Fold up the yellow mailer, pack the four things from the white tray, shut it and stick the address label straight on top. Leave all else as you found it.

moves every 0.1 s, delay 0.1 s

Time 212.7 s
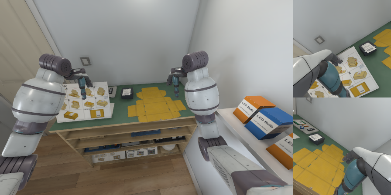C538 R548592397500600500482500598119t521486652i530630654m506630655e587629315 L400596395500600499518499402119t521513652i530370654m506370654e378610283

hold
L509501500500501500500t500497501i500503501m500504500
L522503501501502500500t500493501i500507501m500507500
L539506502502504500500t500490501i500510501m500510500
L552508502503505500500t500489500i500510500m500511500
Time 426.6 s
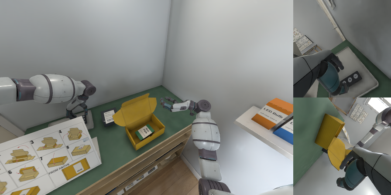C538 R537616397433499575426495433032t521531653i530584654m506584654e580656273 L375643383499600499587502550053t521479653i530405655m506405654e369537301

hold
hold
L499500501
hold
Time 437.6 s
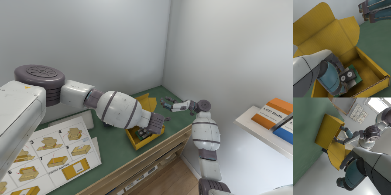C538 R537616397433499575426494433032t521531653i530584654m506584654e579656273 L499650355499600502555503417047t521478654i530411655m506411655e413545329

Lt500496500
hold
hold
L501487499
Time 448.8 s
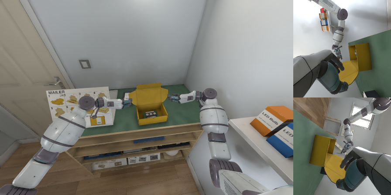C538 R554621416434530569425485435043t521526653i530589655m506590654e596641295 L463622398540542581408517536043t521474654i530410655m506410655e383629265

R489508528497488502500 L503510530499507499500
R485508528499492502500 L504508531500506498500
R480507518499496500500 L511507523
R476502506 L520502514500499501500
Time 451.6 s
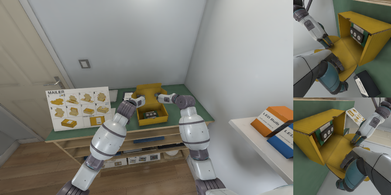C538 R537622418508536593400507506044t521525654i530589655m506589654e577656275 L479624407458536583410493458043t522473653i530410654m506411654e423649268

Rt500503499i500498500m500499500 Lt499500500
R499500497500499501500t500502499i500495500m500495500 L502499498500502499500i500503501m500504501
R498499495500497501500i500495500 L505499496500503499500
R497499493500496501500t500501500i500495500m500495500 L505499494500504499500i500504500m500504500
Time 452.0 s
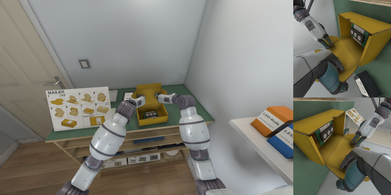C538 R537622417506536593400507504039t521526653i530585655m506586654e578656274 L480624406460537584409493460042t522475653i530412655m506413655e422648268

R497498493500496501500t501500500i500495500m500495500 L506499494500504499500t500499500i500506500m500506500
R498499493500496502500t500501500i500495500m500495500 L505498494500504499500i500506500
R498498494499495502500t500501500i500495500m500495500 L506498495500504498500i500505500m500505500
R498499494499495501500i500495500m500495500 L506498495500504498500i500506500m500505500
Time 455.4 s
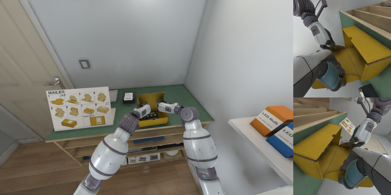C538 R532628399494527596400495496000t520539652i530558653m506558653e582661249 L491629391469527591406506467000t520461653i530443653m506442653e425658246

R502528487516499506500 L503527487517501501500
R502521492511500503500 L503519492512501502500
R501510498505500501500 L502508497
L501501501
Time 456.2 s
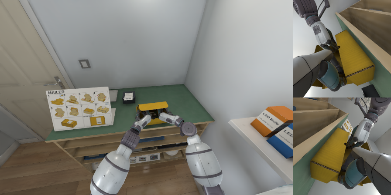C538 R533635394492508599401489493000t521539652i528558653m506558653e585661237 L492637386470509595405511469000t522460653i528442653m506442653e429661232

Rt503509498i500493497m500499499
Rt501502500i501499500m500499500
Rt500499500i501501500m500501500
hold
Rt500500499i500501500m500502500
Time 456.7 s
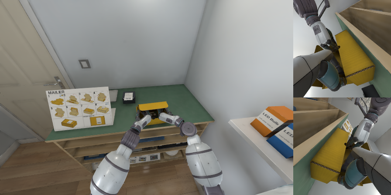C538 R533636394492508599401489492001t520537653i529559653m506559653e585661237 L492637386470509595405511469000t521460653i528442653m506442653e429661232

Rt501500499i500502500m500502500
Rt501498499i500505500m500505500
Rt501494500i500512501m500511501
Rt501491500i500513500m500516501
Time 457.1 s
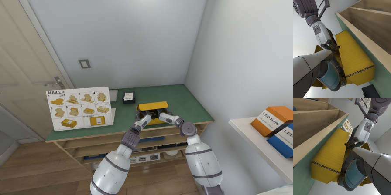C538 R533636394491509599401489492012t520532652i529564653m506565653e585661237 L492637386470509595405511469000t521460653i528442653m506442653e429661232

Rt502488500i500519501m500520501
Rt502485500i501518501m500517500 Lt505485496
Rt502485500i501516501m500514500
Rt500494500
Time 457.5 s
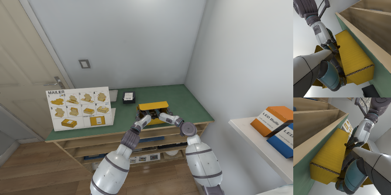C538 R533636394491509599401489492050t522515653i530586654m506587654e585661237 L492637386470509595405511470000t521460653i528442653m506442653e429661232

Rt499503500
Rt499507500
Rt499506501i500501500
R501500494t500504501
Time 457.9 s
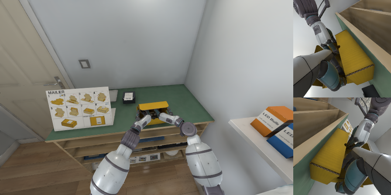C538 R533636394491509599401489492051t522519653i530590654m506591654e585661237 L492637386470509595405511470000t521460653i528442653m506441653e429661233

R502498477t500503500
R504496461t500503500e505498462
R504495454t500503500e505496455
R508494460499501501500e504495460
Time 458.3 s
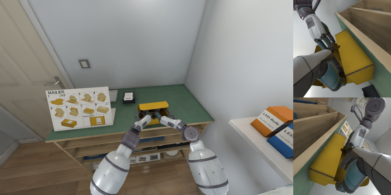C538 R534635381491509599401489492048t522522653i530591654m506591654e587660224 L492637386471509595405510470000t521460653i528442653m506441653e429661233

R521491474495503504500t500502500e504495473
R533486487490505507500t500502500e502497486
R541479492485508510500e505498496
R537470494481510513500e506499508
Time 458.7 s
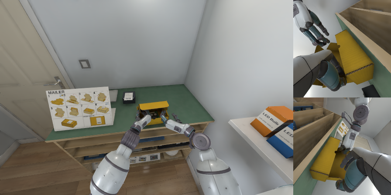C538 R546629373497521598402480501045t522525653i530591654m506591654e589659217 L492637386471509595405511470000t521460653i528442653m506441654e429661233

R522463497478511515500e488507526
R507457502477512516500e465514548
R496458506474514517500e452515567
R489460509472516518500e458507581
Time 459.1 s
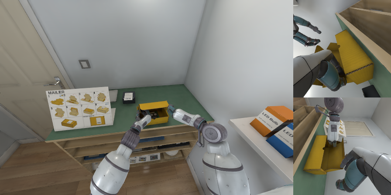C538 R552615372504552585410464526045t522525653i530591654m506591654e579663233 L492637386470509595405511470000t521460653i528442653m506441654e429661233

R481467512471516519500e481497583
R475476514471515519500e505488579
R472483515471515519500e518482574
R471486515472515519500e513478571
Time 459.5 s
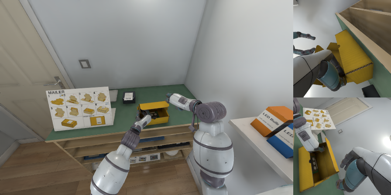C538 R543606375502582557430461560045t522525653i530591654m506591654e578659265 L492637386470509595405510469000t521460653i528442653m506441654e429661232

R470487515472514519500e494479566
R469489515472514519500e486478560
R468491517472514519500e489477554 Lt506484496
R468498519472515518500e498476545
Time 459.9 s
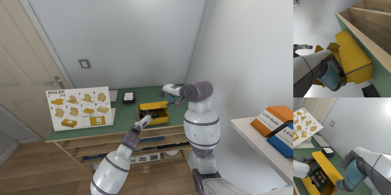C538 R530602380487597521455475586045t522525653i530591654m506591654e575650290 L492637386470509595405511469000t521460653i528442653m506441654e429661232

R467506523472515519500e494481536
R466512526473514519500e493484528
R465517525475513517500e495488521
R471516521480511514500e503490513
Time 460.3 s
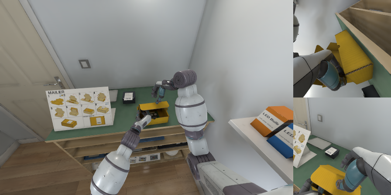C538 R515606388464592488477503597045t522525653i530591654m506591654e573643303 L492637386470509595405510469000t522460653i528442653m506441654e429661232

R485516506491507510500e514500495 L500500501
R497516491501503505500e518511478
R503517482507501503500
R503516483509500502500
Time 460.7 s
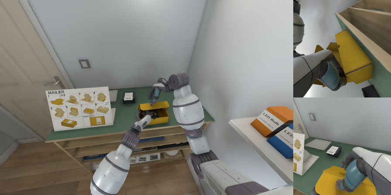C538 R511612387455588486482507598044t522526653i530591654m506591654e578645298 L492638386470509595405510470000t522460653i528442653m506441654e429661232

R502516490515500503500
R501515496520500504500t499499500
R500515501518500503500t498499500
R500514505511500502500
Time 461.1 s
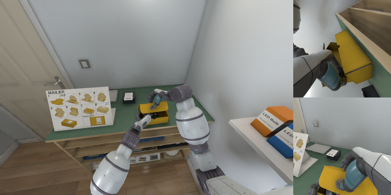C538 R511618386451587505482484597047t523524653i530591654m506591654e581653282 L492638386470509595405510470000t522460653i528442653m506441654e429661233

R498515510504500501500
R497518513499500500500t495504500
R497515511t493507499
R498511504t492509499 Lt500485495i501509496m500503498
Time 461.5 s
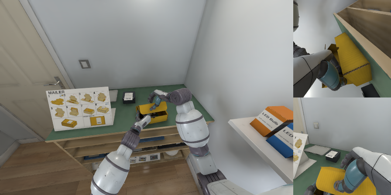C538 R511620389451587504482485597053t527517654i530591654m506591654e581652283 L491639387469507595405508469000t523460653i528442653m506442653e430662232

R499504494504501500500t490512499
R501498487t490514498
R501494489498500499500t490513498
R501493493491500498500t497505499i500497500m500497500
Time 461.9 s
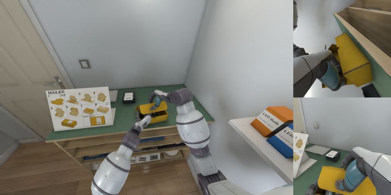C538 R511618385451587504483486597046t520527653i530591654m506595655e582652282 L492638386470508595405509469000t523460653i530441653m506442653e430662232

R500495498492500498500t501502500i500496500m500494499
Rt503500500 Lt500488497i499508497
hold
R500500498 Lt500487496
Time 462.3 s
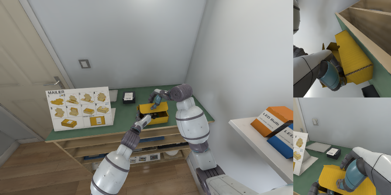C538 R512617384453588498483494598043t521527653i530587654m506594655e581650286 L492638386470509595405510469000t523460653i529442653m506441653e429661232

Rt500499500i500502500 Lt500485496i500508497
Rt500499500m500497499 Lt501485495m500504498
Rt500498500
Ri500501500 Lt500491497i499505498m500502499
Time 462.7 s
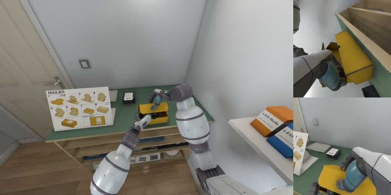C538 R512617384453588498483493598045t522526653i530589654m506593654e581650286 L492637386470509595405511470000t523461653i530443653m505442653e429661232

Lt500498500i499501500m501500500
Rt500502500i500499500m500497500 Lt500500501i500499500m500499500
Rt500504500i500498500 Lt500501500m500499500
Li500497501m500498500
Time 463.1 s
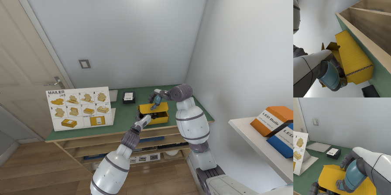C538 R512617384453588498483493598045t522525653i530588654m506593655e581650286 L492638386470509595405511470001t523464654i529444652m506441653e429661232

Rt500502500 Lt500499499m500498500
Rt500501500i500501500 Lt500501499i500491502m500495500
Rt500499500i500502500m500497499 Lt499504499i500490500m500489501
Lt499506500i501481502m500487501
